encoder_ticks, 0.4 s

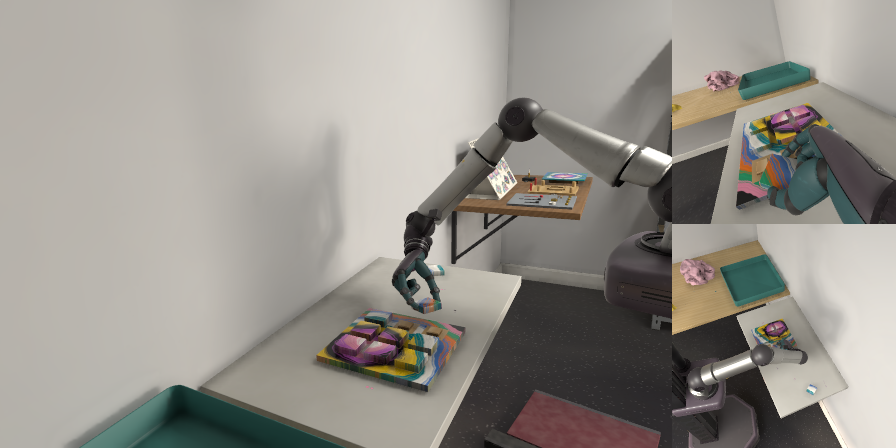R joints 1 66 16 75 -137 -69 108, 481 246 63, -71 25 -66, 33 95 0, 29, tips 15 16 124, 14 76 125, 6 45 63, -10 42 56, -22 42 51. Torso joints 694. Camera -71 1071 524, 68 -68 -26, -72 -69 -6
2059,2803,2231,2897,492,1263,3272,29,15,16,124,14,76,125,6,45,63,-10,42,56,-22,42,51,694

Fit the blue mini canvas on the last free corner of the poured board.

1887,2829,2167,2786,396,1114,3186,14,16,32,122,16,61,122,6,45,63,-10,42,57,-21,41,52,694
